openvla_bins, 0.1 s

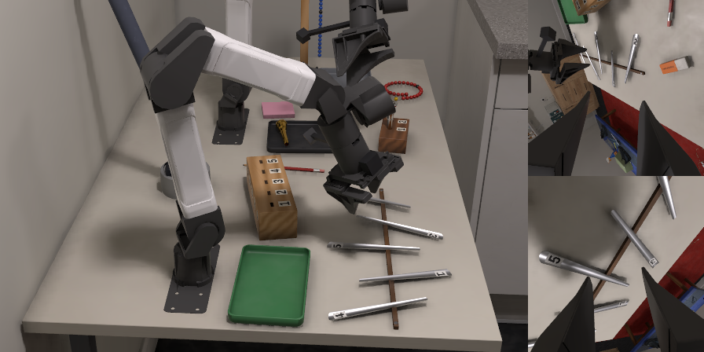R 173 40 1439, 45 76 48, 69 -63 35, 55. L 166 -202 1656, -2 92 -39, 43 36 83, 55. Camera 815, -1 -88 -48

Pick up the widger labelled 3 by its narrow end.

130 127 133 117 120 123 187 128 130 122 127 131 133 187
